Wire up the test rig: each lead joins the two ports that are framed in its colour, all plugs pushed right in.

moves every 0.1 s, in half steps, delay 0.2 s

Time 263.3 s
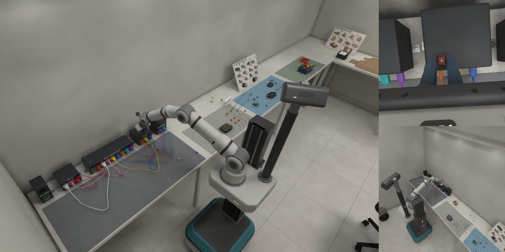C541 R420823595471591531572500569014e505722535

R607524492500538500500
R607526492500538500500
R610528491498538499500
R608528490498538499500
R604526491500538500500
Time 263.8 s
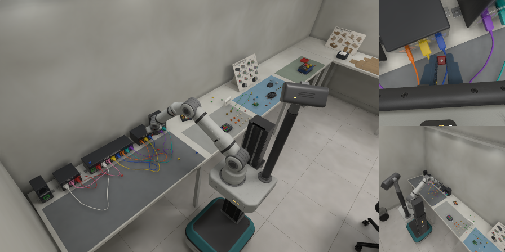C541 R448827593482590539591500542014e513707534

R598524492500536500500
R580520493500530500500
R558514494500520500500
R530508496500512500500
hold
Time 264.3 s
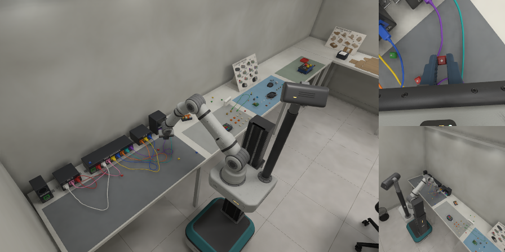C541 R472833591494590542599501514014e518703535

hold
hold
R498514510
R498530519
R496546527
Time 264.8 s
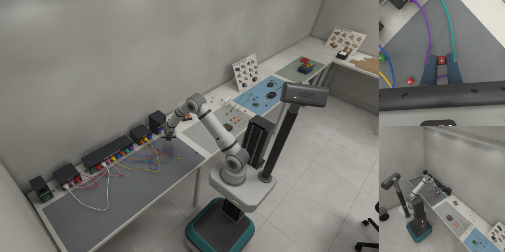C541 R474834591495590542599500510014e518704536

R496554527
R498550519500500500500
R498542508
R499526502
R500514500
